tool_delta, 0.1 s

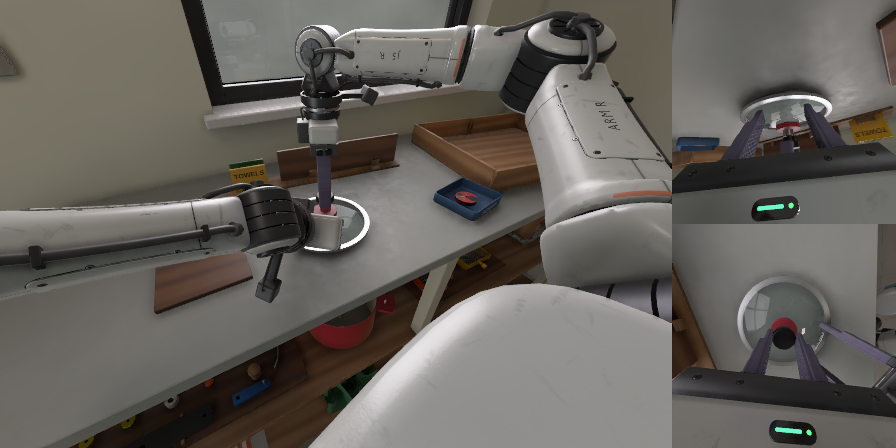R -25 296 461, 0 100 0, 9 0 -100, 38. L -37 342 387, 14 69 71, -98 0 19, 70. Camera 378, 0 63 78, 100 0 0

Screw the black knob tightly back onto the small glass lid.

R500498501500500521490 L508500507501503500500
